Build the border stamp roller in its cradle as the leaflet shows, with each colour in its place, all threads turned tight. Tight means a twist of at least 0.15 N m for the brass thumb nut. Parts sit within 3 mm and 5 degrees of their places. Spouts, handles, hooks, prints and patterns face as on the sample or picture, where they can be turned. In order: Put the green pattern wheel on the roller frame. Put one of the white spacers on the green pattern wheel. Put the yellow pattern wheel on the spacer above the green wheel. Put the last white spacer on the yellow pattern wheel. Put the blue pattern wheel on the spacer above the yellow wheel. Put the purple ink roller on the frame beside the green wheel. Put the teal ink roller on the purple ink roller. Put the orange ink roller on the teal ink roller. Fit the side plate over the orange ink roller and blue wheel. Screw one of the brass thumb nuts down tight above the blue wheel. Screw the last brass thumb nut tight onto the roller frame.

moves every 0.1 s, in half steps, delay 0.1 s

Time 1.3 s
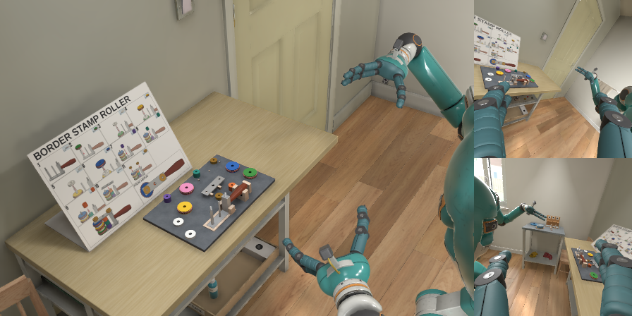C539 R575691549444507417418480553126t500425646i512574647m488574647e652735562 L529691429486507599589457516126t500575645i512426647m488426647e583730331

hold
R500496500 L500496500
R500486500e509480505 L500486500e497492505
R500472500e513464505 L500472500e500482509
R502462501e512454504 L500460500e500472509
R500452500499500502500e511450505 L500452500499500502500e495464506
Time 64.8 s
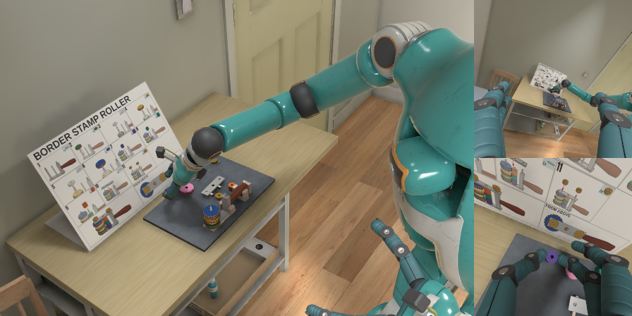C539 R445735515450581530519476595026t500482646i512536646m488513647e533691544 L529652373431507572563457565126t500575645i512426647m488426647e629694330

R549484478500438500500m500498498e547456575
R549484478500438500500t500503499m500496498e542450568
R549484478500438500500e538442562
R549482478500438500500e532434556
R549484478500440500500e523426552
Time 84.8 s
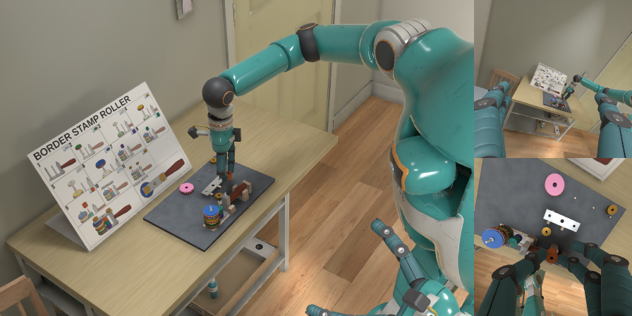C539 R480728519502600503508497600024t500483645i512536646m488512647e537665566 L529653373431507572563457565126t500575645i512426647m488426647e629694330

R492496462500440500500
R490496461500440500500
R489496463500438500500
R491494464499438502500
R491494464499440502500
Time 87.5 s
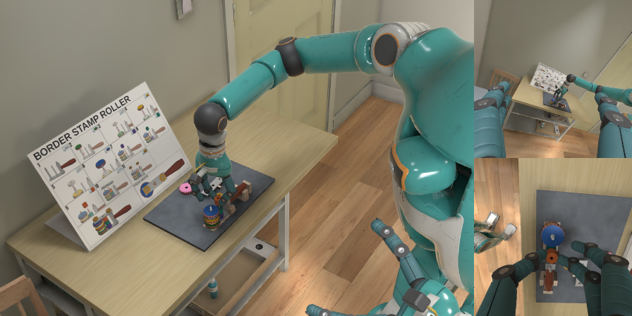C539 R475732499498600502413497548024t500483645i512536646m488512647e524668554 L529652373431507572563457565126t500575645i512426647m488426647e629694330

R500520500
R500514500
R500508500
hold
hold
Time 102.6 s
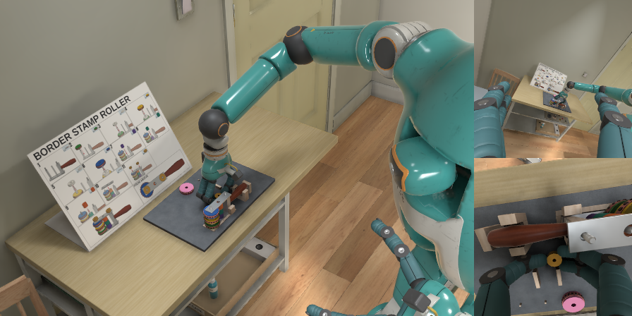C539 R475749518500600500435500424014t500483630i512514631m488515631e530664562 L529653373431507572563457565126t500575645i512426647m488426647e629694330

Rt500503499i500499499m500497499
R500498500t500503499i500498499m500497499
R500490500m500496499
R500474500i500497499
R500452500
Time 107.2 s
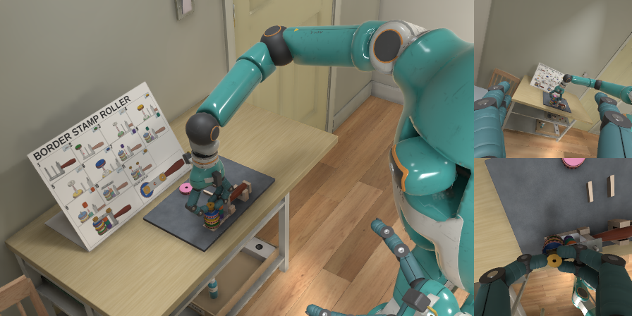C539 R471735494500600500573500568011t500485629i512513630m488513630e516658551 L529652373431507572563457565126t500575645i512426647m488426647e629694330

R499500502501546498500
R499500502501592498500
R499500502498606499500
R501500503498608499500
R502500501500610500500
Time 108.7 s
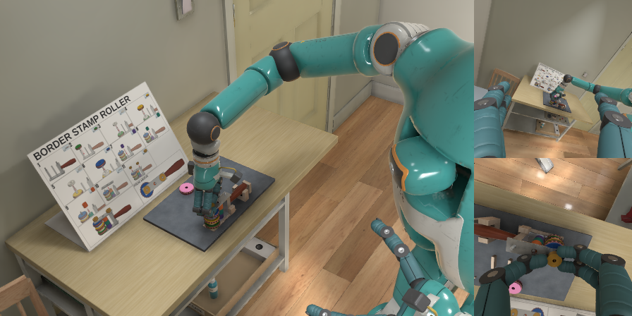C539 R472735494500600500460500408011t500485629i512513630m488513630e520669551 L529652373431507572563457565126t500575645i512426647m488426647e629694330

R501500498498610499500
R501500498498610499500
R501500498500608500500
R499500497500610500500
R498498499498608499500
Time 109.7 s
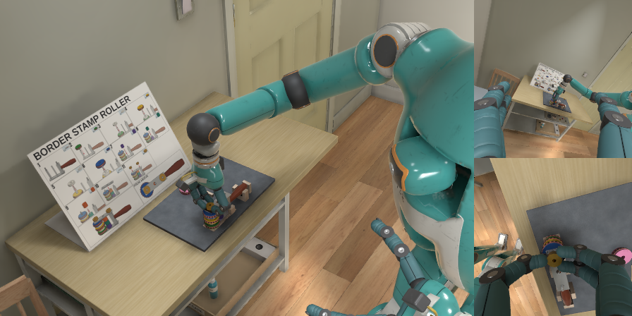C539 R472735494500600500440500580011t500485629i512513630m488513630e526685544 L529652373431507572563457565126t500575645i512426647m488426647e629694330

R499500502501608498500e504512488
R499498502501610498500
R497500501500602500500
R500500500500562500500
R500500500500522500500
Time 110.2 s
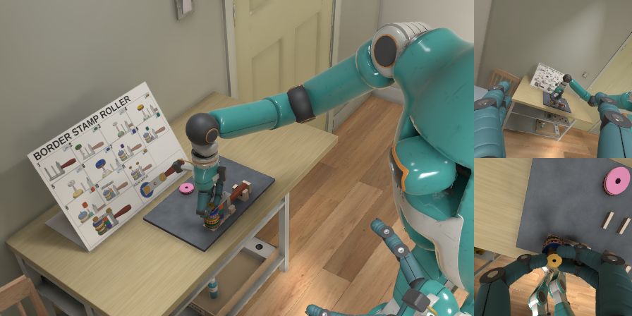C539 R471735494500600500531500595011t500485629i512513630m488513630e529692538 L529653373431507572563457565126t500575645i512426647m488426647e629694330

R500500500
hold
Rt500504498i500498499m500496498
Rt500501500i500499500m500499500
Rt500499500i500501500m500501500
Rt500498500i500502500m500502500
Rt500497500i500504500m500503500
Rt500496500i500505500m500504500
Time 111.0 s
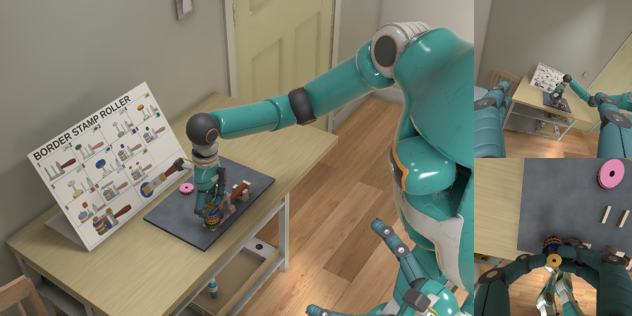C539 R471735494500600500535500593015t500483630i512514631m488515631e529693537 L529652373431507572563457565126t500575645i512426647m488426647e629694330

Rt500495500i500506500m500506500
Rt500497500i500504500
Rm500503500
Rm500501500
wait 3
R501496498500454500500e492480521
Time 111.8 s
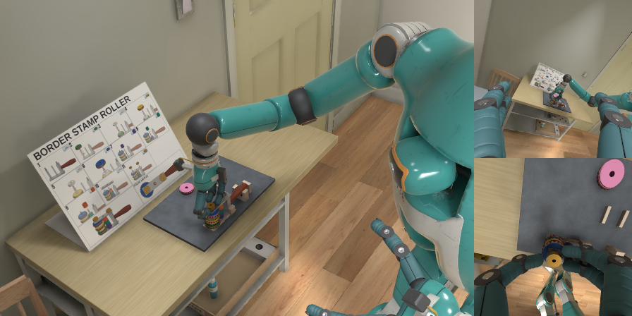C539 R471735494500600500535500594025t500478630i512520631m488521631e529693537 L529652373431507572563457565126t500575645i512426647m488426647e629694330

R503494499500406500500
R502496501502390501500
R503500499500390500500
R503500499500392500500
R500500500500392500500
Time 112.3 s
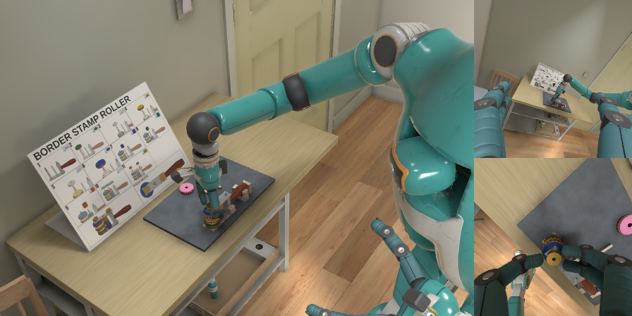C539 R472735494500600500460500592025t500478630i512520631m488521631e526685544 L529652373431507572563457565126t500575645i512426647m488426647e629694330

R500500500500390500500
R501500503500390500500
R501498503499392502500
R500498500499390502500
R500500500500390500500
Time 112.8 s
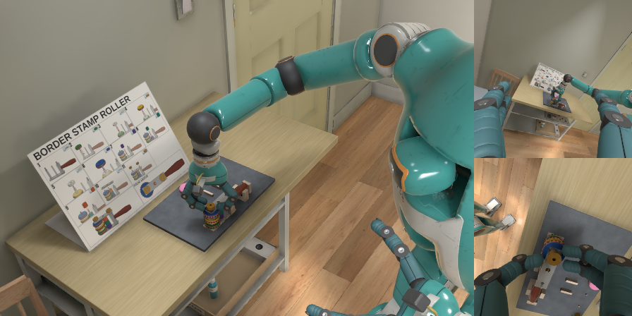C539 R472735494500600500401500512025t500478630i512520631m488521631e523676548 L529652373431507572563457565126t500575645i512426647m488426647e629694330

R499500502502390501500
R499500502502392501500
R499500502500390500500
R497500501500392500500
R498500499500390500500
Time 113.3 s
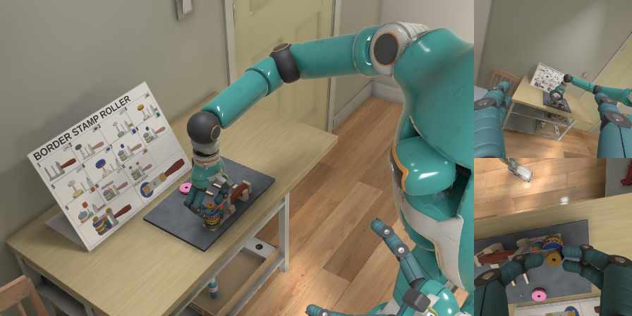C539 R472735494500600500439500421025t500478630i512520631m488521631e520669551 L529652373431507572563457565126t500575645i512426647m488426647e629694330

R500500500502390501500
R500500500501390503500
R499500502500392500500
R498500499500392500500
R498500499500390500500
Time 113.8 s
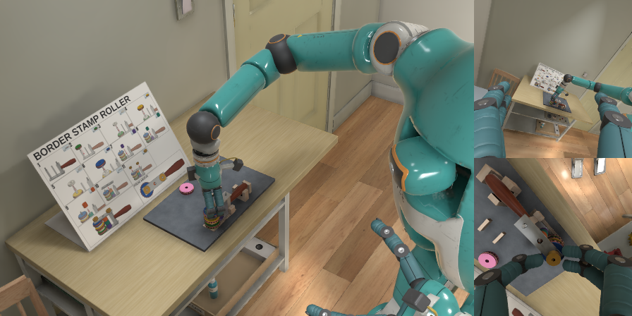C539 R471735494500600500538500408025t500478630i512520631m488521631e518664551 L529652373431507572563457565126t500575645i512426647m488426647e629694330

R498500499502390501500
R498500499501390503500
R500500500500390500500
R500498500500390500500
R501500498500390500500
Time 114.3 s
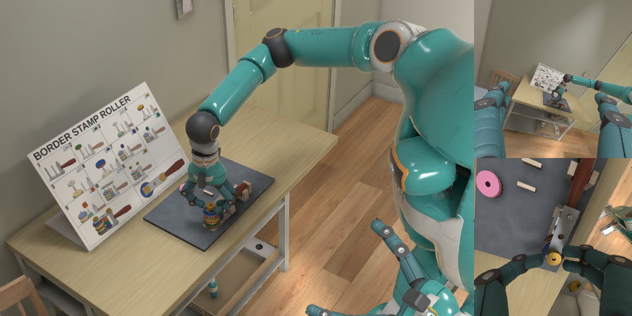C539 R471735494500600500599500487025t500478630i512520631m488521631e516660551 L529652373431507572563457565126t500575645i512426647m488426647e629694330

R501502498502392501500
R498500499501400503500
R500500500499438502500
R500500500500478500500
hold
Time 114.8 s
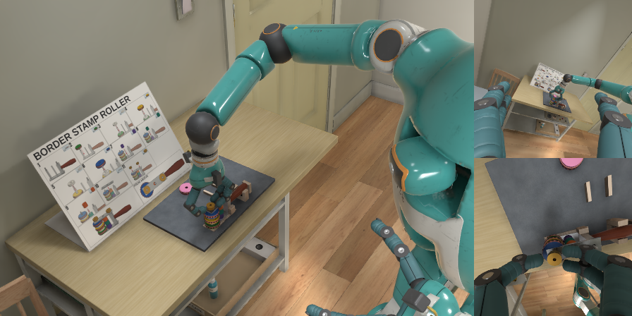C539 R471735494500600500572500569025t500478630i512520631m488521631e515657551 L529652373431507572563457565126t500575645i512426647m488426647e629694330

hold
hold
Rt500506500i500495500m500495500
R500500500500502500500
Ri500495500m500495500
R500502500500502500500t500503500i500495500m500495500
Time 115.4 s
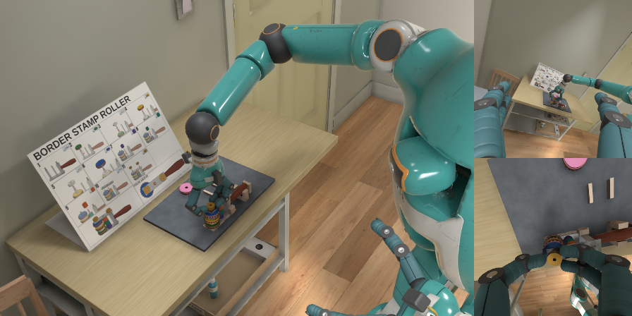C539 R471735494500600500572500570017t500483630i512517631m488517631e515657551 L529652373431507572563457565126t500575645i512426647m488426647e629694330

Rt500498500i500495500m500495500
R502500501500510500500i500495500m500499500
R502500501498548499500t500500499i500499499m500499499
R500500500498588499500t500504497i500499498m500498498
R500500500498608499500m500497498
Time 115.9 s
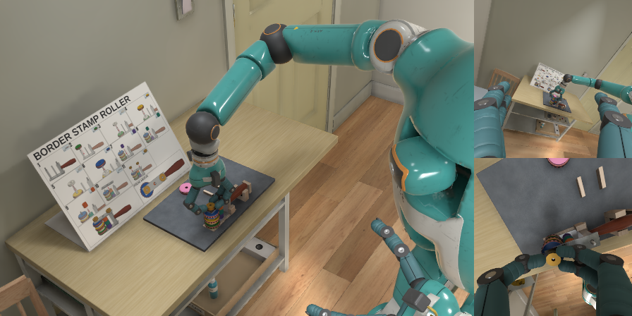C539 R471735494500600500587500549014t500482630i512513631m488514631e515657551 L529652373431507572563457565126t500575645i512426647m488426647e629694330

R500500500501614498500t500504498
R500500500501616498500t500504498i500498499m500497498
R502500501500614500500m500496498
R502500501498614499500
R502500501498616499500t500505498i500496498m500495498
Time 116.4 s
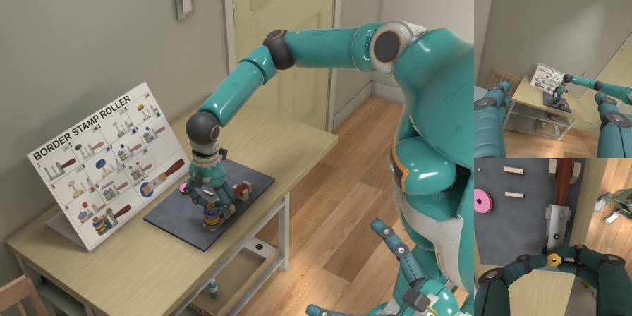C539 R471735494500600500585500447012t500484628i512513630m488514630e517661551 L529652373431507572563457565126t500575645i512426647m488426647e629694330

R502500501500616500500
R503500499501616498500i500496499
R503500499499614497500
R501500498498616499500e507512499
R503500499500614500500
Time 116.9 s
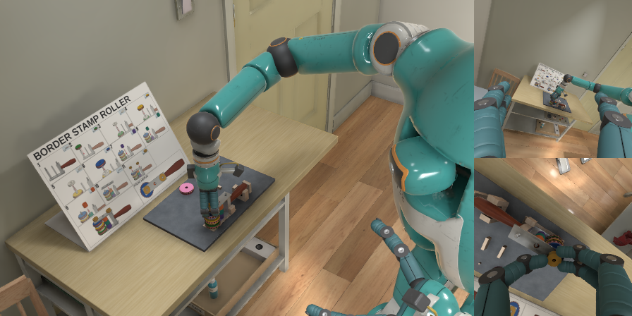C539 R472735494501600500491500400011t500485628i512512630m488513630e519666551 L529652373431507572563457565126t500575645i512426647m488426647e629694330

R501500498500614500500
R501500498498614499500
R501500498498614499500
R501500498500614500500
R501500498500616500500
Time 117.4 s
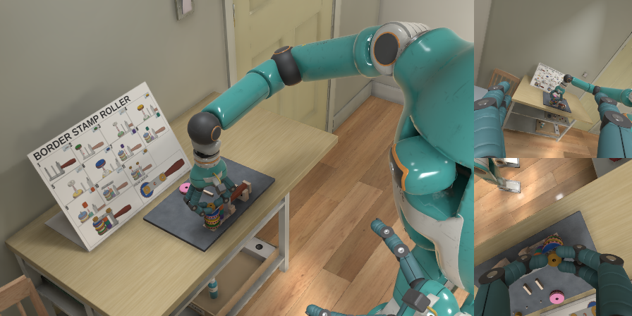C539 R472735494500600500408500462011t500485628i512512630m488513630e521671550 L529653373431507572563457565126t500575645i512426647m488426647e629694330

R498500499498616499500
R498500499498616499500
R498500499499616497500
R498500499501616498500
R498500499500616500500
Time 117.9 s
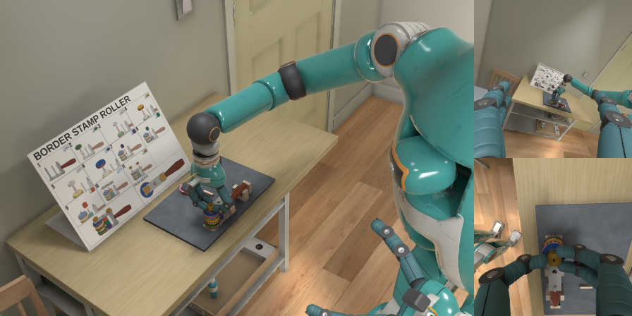C539 R472735493501600500424501565011t500485629i512512630m488513630e524680546 L529652373431507572563457565126t500575645i512426647m488426647e629694330

R500500500500614500500
R500500500500614500500
R497500501500616500500
R499500502498616499500
R500500500498606499500e514532473
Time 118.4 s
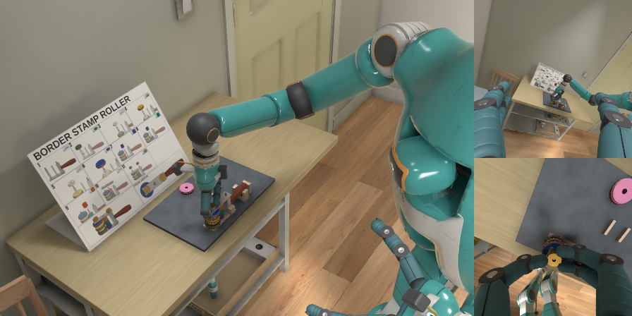C539 R472735494500600500523500597011t500485629i512512630m488513630e528690540 L529652373431507572563457565126t500575645i512426647m488426647e629694330

R500500500500566500500
R500500500502524501500
Rt500503499i500497498
Rt500502500m500496498
Ri500498499m500497499
Rt500501500i500499500m500499500
Rt500500499i500501500m500501500
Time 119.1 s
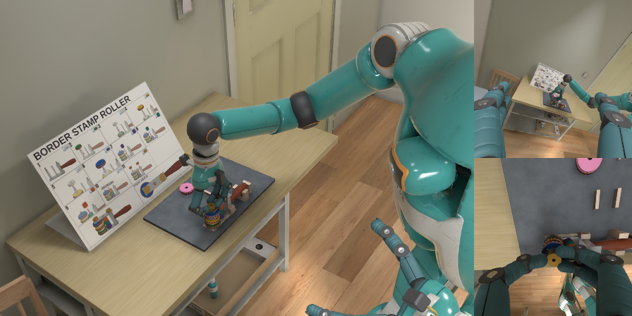C539 R472735494500600500560500580013t500484629i512512631m488514631e530694536 L529652373431507572563457565126t500575645i512426647m488426647e629694330

Rt500498499i500502500m500502500
Rt500497499i500504500m500503500
Rt500496500i500505500m500504500
Rt500496500i500508500m500505500
Ri500506500
Rt500499501i500503500
hold
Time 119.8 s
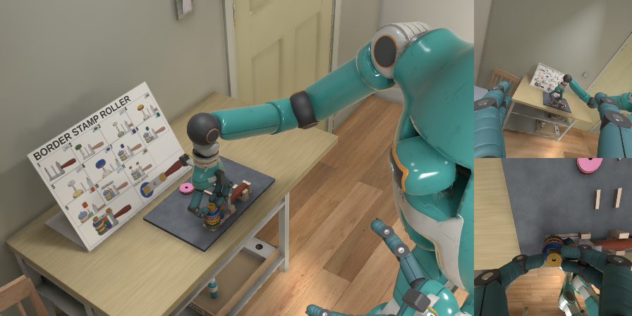C539 R472735494500600500560500580023t500479629i512520630m488519631e530694536 L529652373431507572563457565126t500575645i512426647m488426647e629694330

hold
hold
R500498500500452500500
R501496498500402500500
R501496498500386500500
R503500499502386501500
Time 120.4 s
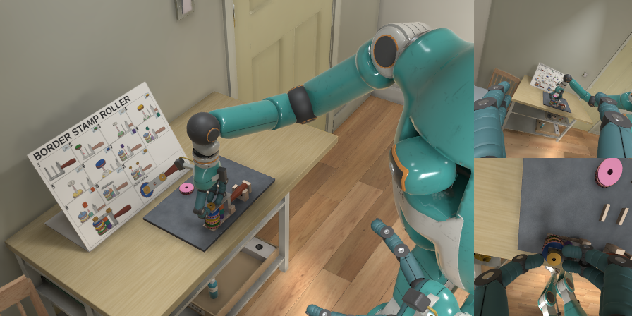C539 R472735493500600500527500596025t500479630i512520631m488520631e529691539 L529652373431507572563457565126t500575645i512426647m488426647e629694330

R502500501502386501500
R502500501500386500500
R500500500500386500500
R499500502500384500500
R499500502500384500500
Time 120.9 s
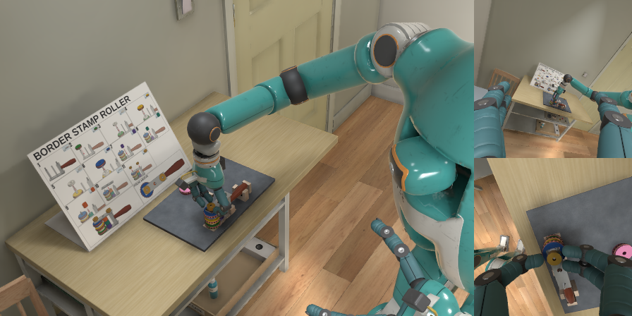C539 R472735493500600500427500569025t500479630i512520631m488520631e525682546 L529652373431507572563457565126t500575645i512426647m488426647e629694330

R502500501500386500500
R500498500500386500500
R499500502500384500500
R499500502501384503500
R499500502501386503500
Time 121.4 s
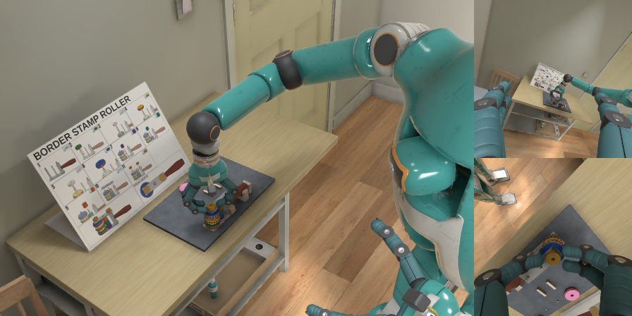C539 R472735494501600500406501466025t500479630i512520631m488520631e522673549 L529652373431507572563457565126t500575645i512426647m488426647e629694330

R499500502500386500500
R497500501500386500500
R498500499500386500500
R500500500502386501500
R499500502502386501500
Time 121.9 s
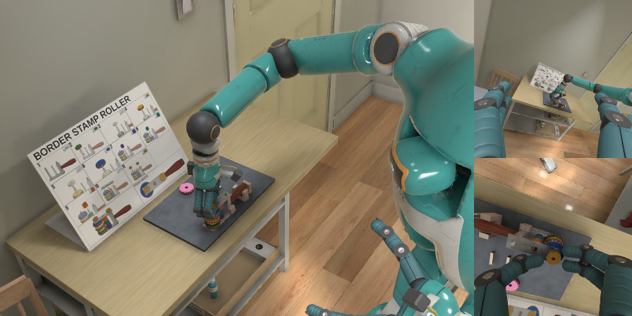C539 R472735494500600500487500401025t500479630i512520631m488520631e519666551 L529652373431507572563457565126t500575645i512426647m488426647e629694330

R497500501500386500500
R498500499500386500500
R500500500502386501500
R499498497499386502500
R499500497500384500500
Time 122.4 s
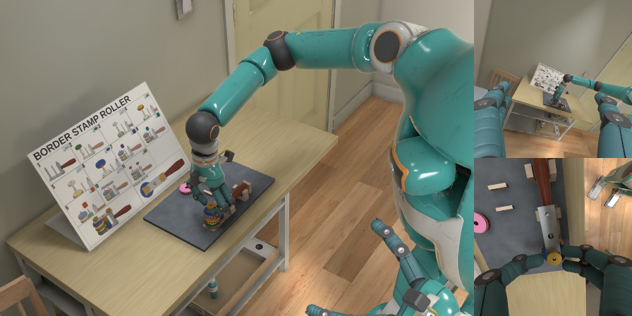C539 R471735494500600500582500442025t500479630i512520631m488520631e517661551 L529652373431507572563457565126t500575645i512426647m488426647e629694330

R498500499502384501500
R500500500501384503500
R502500501499386502500
R501500498500392500500
R500502500500434500500
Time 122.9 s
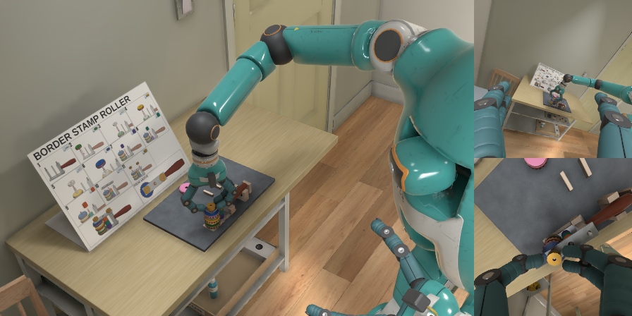C539 R471735494500600500589500546025t500479630i512520631m488520631e516657551 L529652373431507572563457565126t500575645i512426647m488426647e629694330

R500502500500478500500
R500502500
hold
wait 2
Rt500506500i500495500m500495500
R500500500500502500500
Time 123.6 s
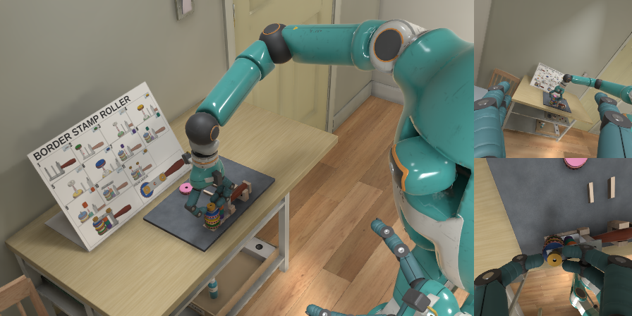C539 R471735494500600500571500570025t500479630i512520631m488520631e515657551 L529652373431507572563457565126t500575645i512426647m488426647e629694330

Rt500506500i500495500m500495500
R500500500500502500500i500495500m500495500
R500500500500502500500t500498500i500495500m500499500
R500500500500510500500i500495500
R500500500500548500500t500500499i500500499m500498499
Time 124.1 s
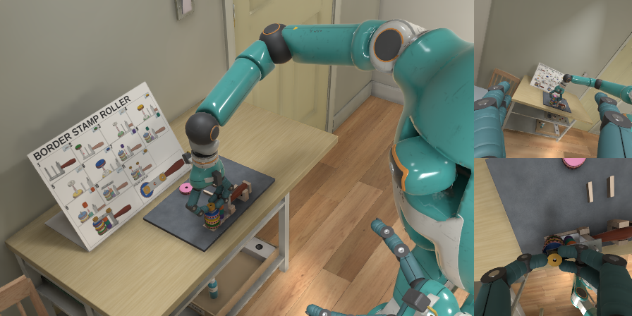C539 R471735494500600500572500569014t500484630i512514631m488515631e515657551 L529652373431507572563457565126t500575645i512426647m488426647e629694330

R500500500500588500500t500504497i500500498m500497498
R502500501498608499500t500504498i500500498
R502500501498612499500i500498499
R502500501501614498500i500497499m500497499
R502500501501614498500t500503499m500496499
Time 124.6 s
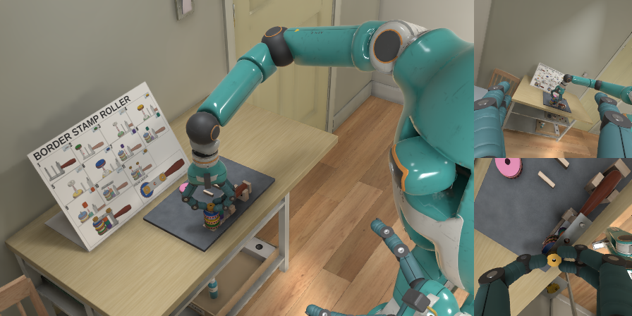C539 R471735494500600500600500498013t500484629i512514630m488515630e516659552 L529652373431507572563457565126t500575645i512426647m488426647e629694330

R502500501498614499500t500504498i500497499m500496498
R503500499498614499500
R503500499500616500500t500506498i500496499m500495498e504510497
R503500499500616500500
R503500499498614499500
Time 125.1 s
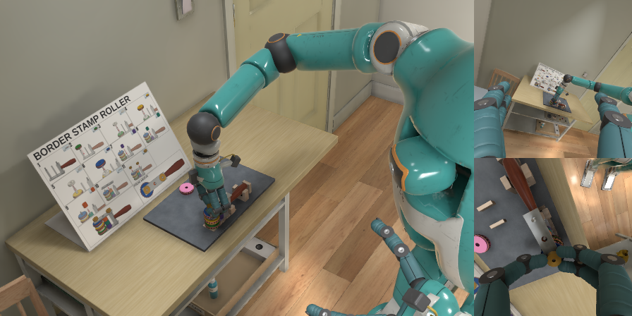C539 R472735494500600500544500410012t500484629i512512630m488514630e518663551 L529652373431507572563457565126t500575645i512426647m488426647e629694330

R502500496499616497500i500496498
R502500496499614497500
R501500498500614500500
R499500497500614500500
R499500497498614499500
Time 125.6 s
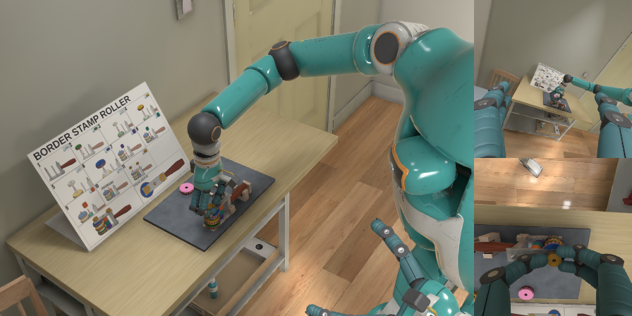C539 R472735494500600500440500420011t500485629i512512630m488514630e520669550 L529653373431507572563457565126t500575645i512426647m488426647e629694330

R499500497498614499500
R499500497500616500500
R499500497500614500500
R499500497498616499500
R498500499498616499500
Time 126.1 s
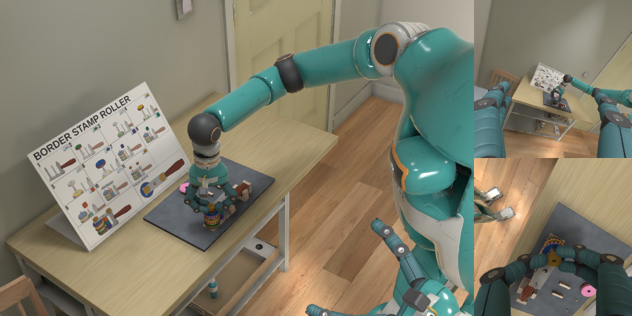C539 R472735493500600500401500516011t500485629i512512630m488514630e523677548 L529652373431507572563457565126t500575645i512426647m488426647e629694330

R498500499501616498500
R498500499501614498500
R497500501500614500500
R497500501500614500500
R499500502500616500500
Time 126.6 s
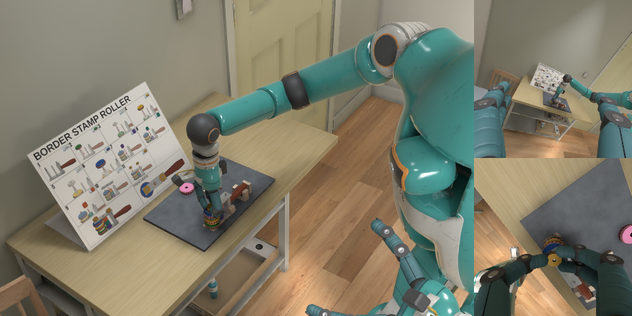C539 R472735493500600500469500595011t500485629i512512630m488514630e527686543 L529652373431507572563457565126t500575645i512426647m488426647e629694330

R499500502500614500500e515534474
R500500500500606500500
R500500500500566500500
hold
hold
